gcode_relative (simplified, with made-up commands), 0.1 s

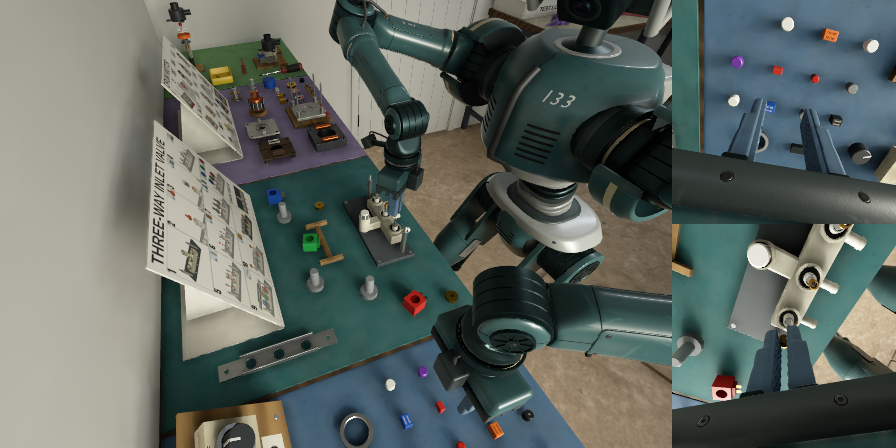R 342 -34 106, 0 0 -100, -80 -61 -1, 8. L 440 340 132, 0 0 -100, 1 100 0, 34. Base. Camera 636 442 617, -22 -67 -71, -94 34 -3

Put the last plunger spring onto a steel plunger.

T1 G91 G1 X-0.8 Y-0.2 Z-1.5 A0.0 B0.0 C0.0 S6.8
